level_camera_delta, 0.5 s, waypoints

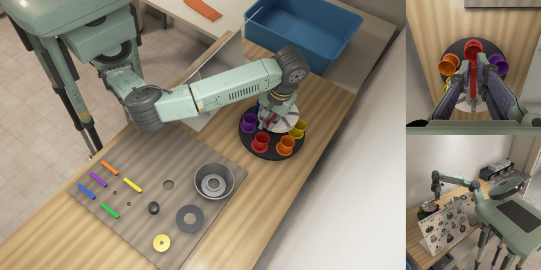R 228 782 530, -1 100 0, -80 0 60, 11. Base. Camera 1826, 3 85 53, 100 -4 0

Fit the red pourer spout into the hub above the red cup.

R498506502500499500495 B500500500
